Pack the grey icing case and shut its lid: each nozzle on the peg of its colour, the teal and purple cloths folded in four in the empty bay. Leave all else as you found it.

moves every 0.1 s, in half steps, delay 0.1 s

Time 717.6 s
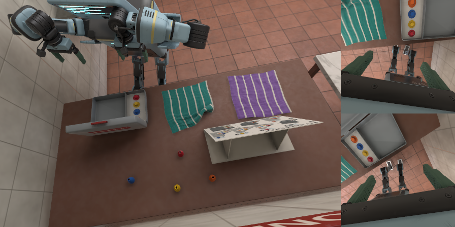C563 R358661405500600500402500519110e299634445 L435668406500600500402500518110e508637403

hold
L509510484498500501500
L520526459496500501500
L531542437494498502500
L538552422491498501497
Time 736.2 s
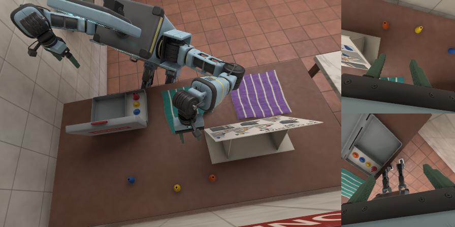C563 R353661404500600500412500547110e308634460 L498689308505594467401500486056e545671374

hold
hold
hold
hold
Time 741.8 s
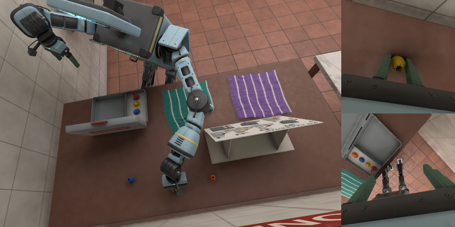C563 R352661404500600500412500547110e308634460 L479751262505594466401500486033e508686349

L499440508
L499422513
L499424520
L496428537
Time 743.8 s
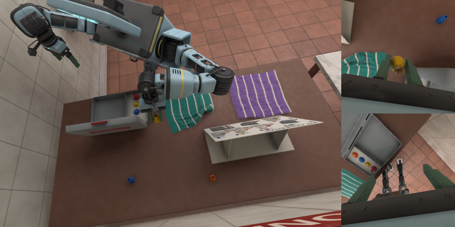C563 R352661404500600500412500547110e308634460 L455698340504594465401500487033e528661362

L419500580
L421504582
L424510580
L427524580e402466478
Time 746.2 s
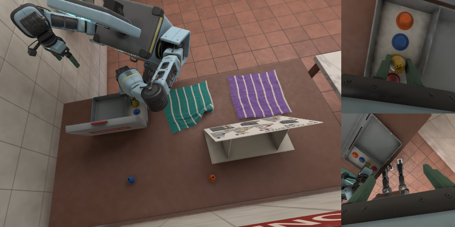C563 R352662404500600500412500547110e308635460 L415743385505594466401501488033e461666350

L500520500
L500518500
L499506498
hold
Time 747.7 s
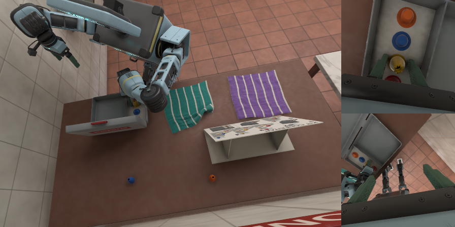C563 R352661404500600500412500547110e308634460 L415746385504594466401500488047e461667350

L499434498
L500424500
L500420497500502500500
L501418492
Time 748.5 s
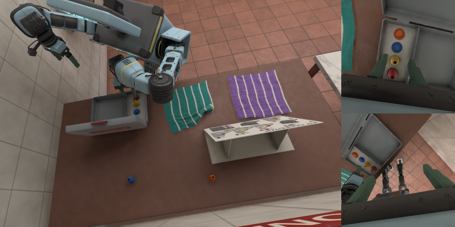C563 R352661404500600500412500547110e308634460 L415713380502594466400500494047e476649352

L506404449500514500500
L505404448500516500500
L505408441499518498500
L505416433497520500500
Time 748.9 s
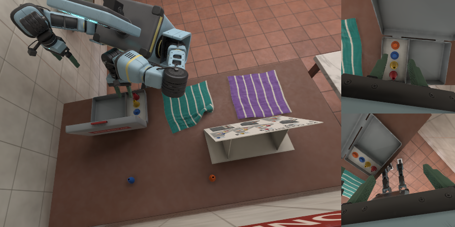C563 R352661404500600500412500547110e308634460 L417692368498594466400500506047e488645354

L507428422498522501500
L509444411500526500500e540508501
L509462401499530498503e538516498
L510480395497532500500e533526494
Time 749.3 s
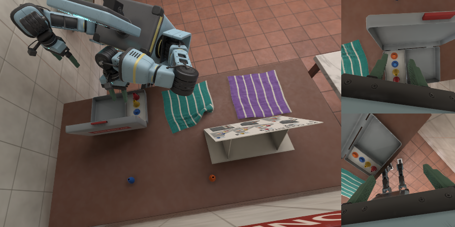C563 R352661404500600500412500547110e308634460 L418678351492594467403500523048e496646354

L511492393500532500500e527528493
L511498393500532500500
L511500393497534500500
L508500392497534500500
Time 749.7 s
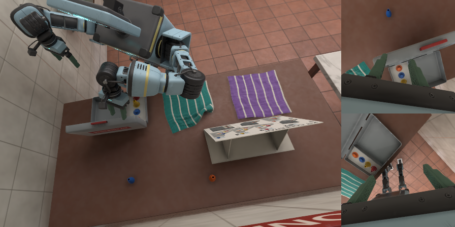C563 R352661404500600500412500547110e308634460 L421676328484594470411499545050e501653353

L508500392498532501504
L509500394500532500500
L508500392499532498500e471508493
L503500393497532500500e457498494
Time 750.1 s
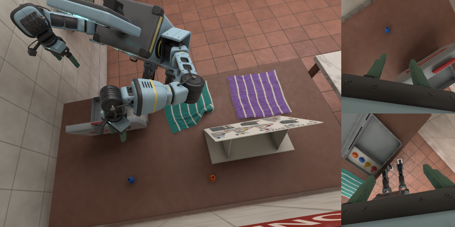C563 R352661404500600500412500547110e308634460 L424676305478594475424499565054e497656351

L496502403498526501500
L487504419498518501500
L481504430497512500500
L481524440
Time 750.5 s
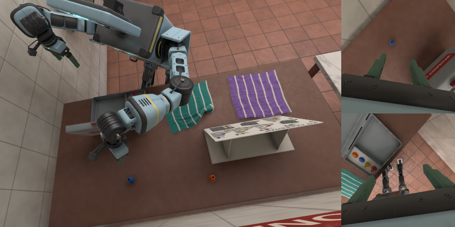C563 R352661404500600500412500547110e308634460 L423677285473594479436499577054e482656349

L479562456499502498500
L482594471500502500500
L487606482
L495608489e525552487
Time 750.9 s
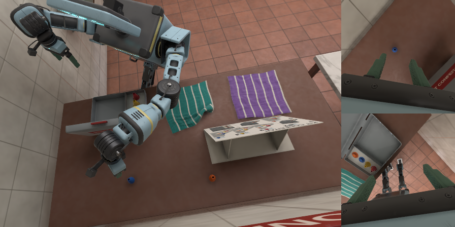C563 R352661404500600500412500547110e308634460 L420691277473594479438500579054e478664347

L497608495e528548491
L495608496
L495610496
L495600493
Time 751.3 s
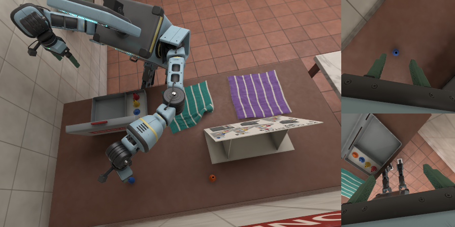C563 R352661404500600500412500547110e308634460 L419715275473594479438500579054e482675346

L498588494
L498562497
L497530500
hold
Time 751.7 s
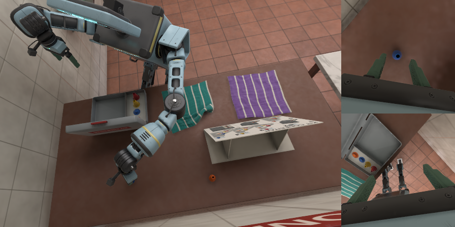C563 R352661404500600500412500547110e308634460 L418731274473594479438500579054e481682345

L500498500
hold
L499508498
L496530498
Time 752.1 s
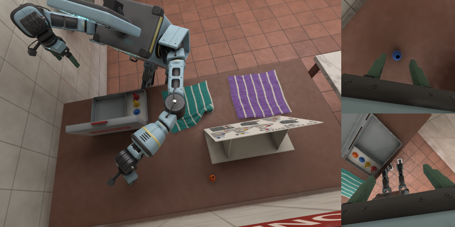C563 R352661404500600500412500547110e308634460 L418732274473594479438500579054e481683345

L493548497e487516499
L492554496
L494548495
L495546496
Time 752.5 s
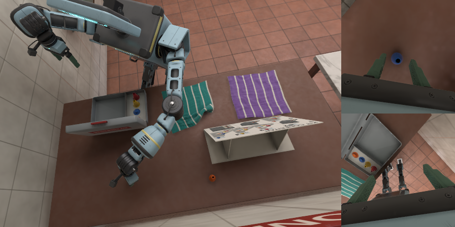C563 R352661404500600500412500547110e308634460 L417742273473594479438500579054e478687346

L495542496
L496542498
L496534498
hold
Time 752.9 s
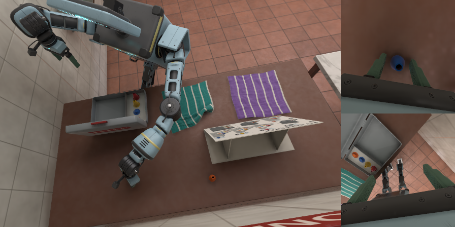C563 R352661404500600500412500547110e308634460 L416751273473594479438500579054e475692346

hold
L500498500500500500497
hold
L500500500500500500497
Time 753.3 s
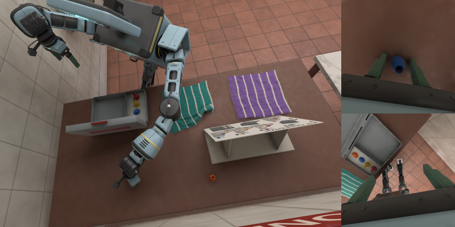C563 R352661404500600500412500547110e308634460 L416751273473594479438500579051e475692346

L500500500500500500497
L500500500500500500497
L500500500500500500497
L500500500500500500497
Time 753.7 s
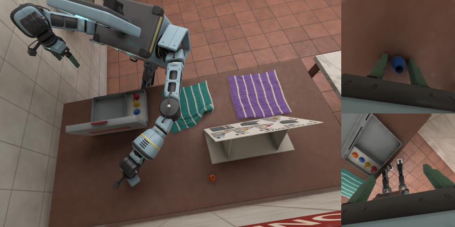C563 R352661404500600500412500547110e308634460 L416751273473594479438500579045e475692346

L500500500500500500497
L500500500500500500497
L500500500500500500497
L500500500500500500497
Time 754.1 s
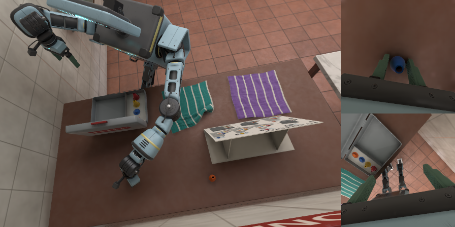C563 R352661404500600500412500547110e308634460 L416751273473594479438500579039e475692346

hold
L500500500500500500497
hold
L500500500500500500497
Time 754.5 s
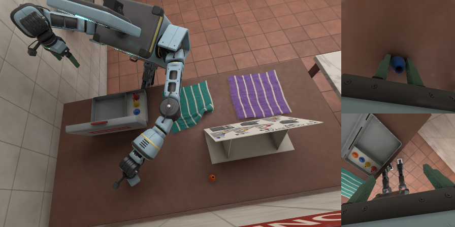C563 R352661404500600500412500547110e308634460 L416751273473594479438500579033e475692346

hold
L500500500500500500497
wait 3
L504472502
L506444505
L509424506
L512424511e533458499
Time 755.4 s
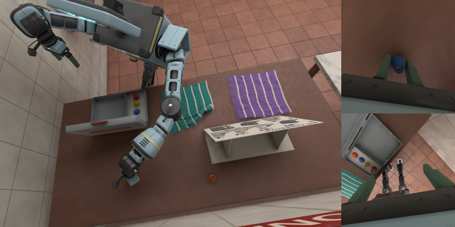C563 R352661404500600500412500547110e308634460 L417743273473594479438500579033e479687346

L524428520500498500500
L536436531500496500500
L551438542500494500500
L562438554500494500500
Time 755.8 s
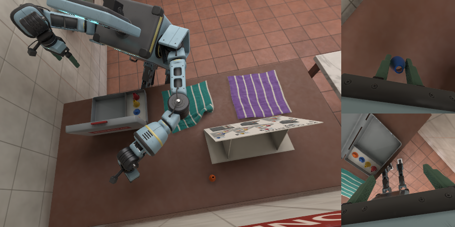C563 R352661404500600500412500547110e308634460 L422728278474594478437500577033e493680346

L566440559501494502500
L567442561503494500500e589472526
L567442558502494499500
L567442561502494499500
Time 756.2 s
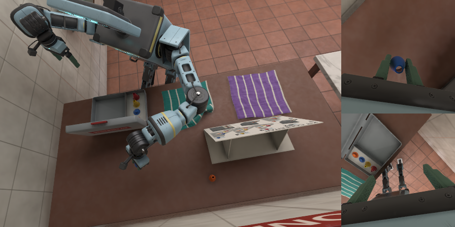C563 R352661404500600500412500547110e308634460 L437715291474594477433500574033e512674351

L565444562502490499500
L563446566500488500500
L557450575500482500500
L550456579503474500500
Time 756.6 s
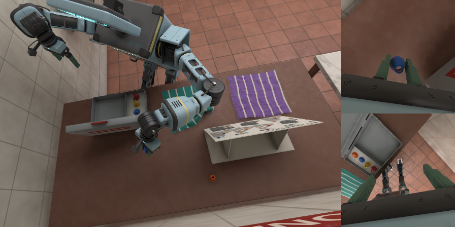C563 R352661404500600500412500547110e308634460 L450704305476594474427501569033e527672359

L533468579503468500500
L516482579502466499500e524488520
L498496584502464499500e510486510
L481502589501464502500
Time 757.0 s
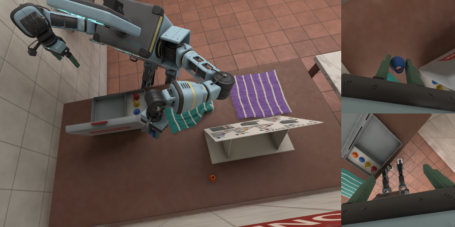C563 R352661404500600500412500547110e308634460 L456698322483594470413500550033e534670364

L465510590501466502500
L454516591502470499500
L444520588502476499500
L441524583501478502500e429476464
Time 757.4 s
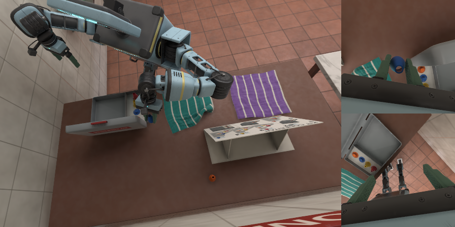C563 R352661404500600500412500547110e308634460 L448700342491594466404500528033e526667359

L438532579501482502500e422474464
L438540575503486500500
L436548569503492500500
L435554565500494500500
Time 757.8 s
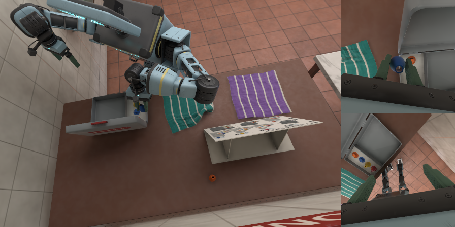C563 R352661404500600500412500547110e308634460 L435708358495594466401500516033e507663351

L434558563
L437558561e396510480
L446550552503500500500e410510490
L457540540
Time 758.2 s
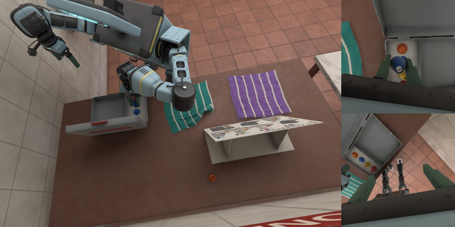C563 R352661404500600500412500547110e308634460 L421720371496594465401501514033e485665347

L476522522501500502500
hold
L500500500
hold
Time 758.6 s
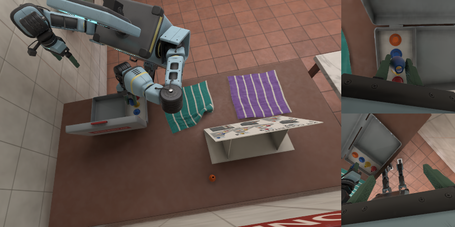C563 R352661404500600500412500547110e308634460 L417724375495594466401500514033e479667347

L499504498
L499522491
L500544486
L500554486
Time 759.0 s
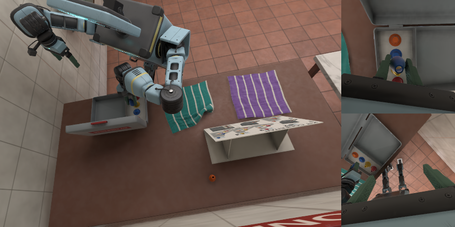C563 R352661404500600500412500547110e308634460 L416727374495594466401500514033e480670346

L498554490
L498552494
L499548498
L500538500e499520498
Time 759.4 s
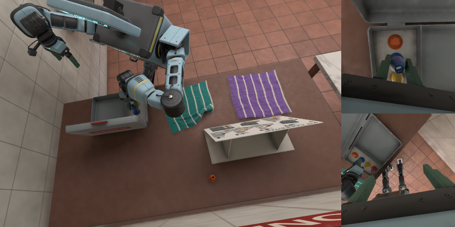C563 R352661404500600500412500547110e308634460 L416739372495594466401500514033e480678345

L500530500e497512500
L498526501e499514498
L500524503e499516498
Le497506500
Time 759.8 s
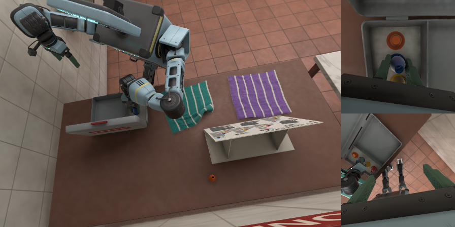C563 R352661404500600500412500547110e308634460 L416745372495594466401500514033e479681345

L500504500
hold
L500500500
L500500500500500500490
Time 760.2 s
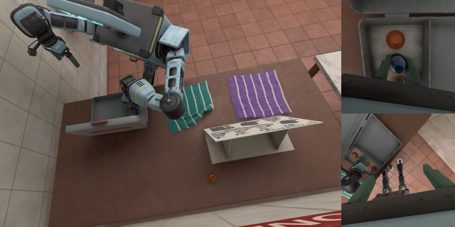C563 R352661404500600500412500547110e308634460 L416746372495594466401500514033e479681345

L500500500500500500490
L500498500500500500514
hold
L500498500
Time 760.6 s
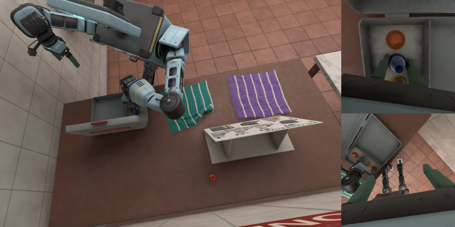C563 R352661404500600500412500547110e308634460 L416746372495594466401500514047e479681345

hold
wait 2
L500496500
L500472500
L502444499
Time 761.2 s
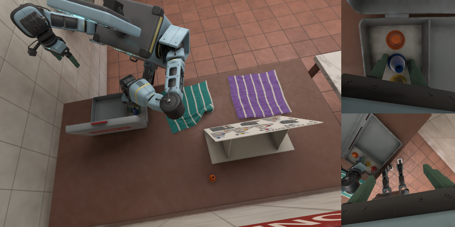C563 R352661404500600500412500547110e308634460 L416745372495594466401500514047e479679345

L502426499
R497500500 L500422500e508448504
R484504491494494502500e498496504 L500426500e506448505
R467508481486488505500e485516513 L499436498
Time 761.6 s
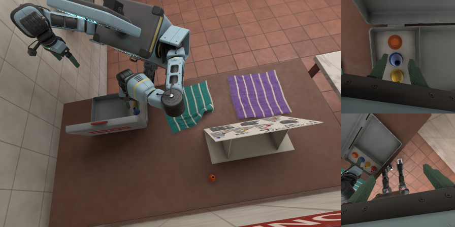C563 R352661404500600499411500546110e307634461 L416729372495594466401500514047e481669346

R447512473479484508500 L500462500
R432510465472484509487 L499484498
R416510456470494513500 L499496498
R405510451473506517473 L500500500
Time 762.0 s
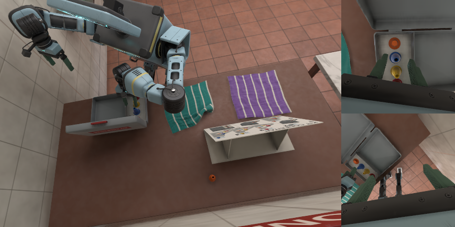C563 R339664398495598483407502537101e302641465 L416722372495594466401500514047e482666347

R404508453480518516500e487514519
R409506456484526516484
R415502459486532515500
R421502460489534515487
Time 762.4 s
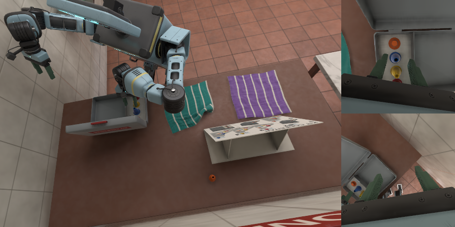C563 R319665388480594471413497550067e300643467 L416722372495594466401500514047e482666347

R429502464491532516500
R439502469492526513500
R463502482496516508500
R487500495498506504500
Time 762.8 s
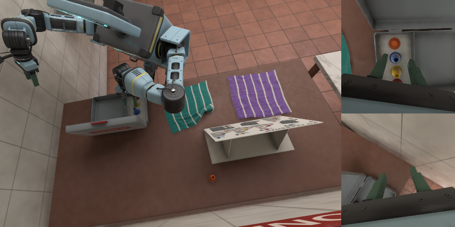C563 R305666381465589471426493567054e300644464 L416722372495594466401500514047e481666347

hold
hold
hold
B500502504
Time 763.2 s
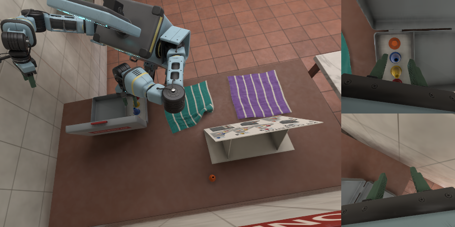C563 R304666381464589471427492568054e300644464 L416722372495594466401500514047e481666347

B501505511
B501510519
B502514526
B502518533
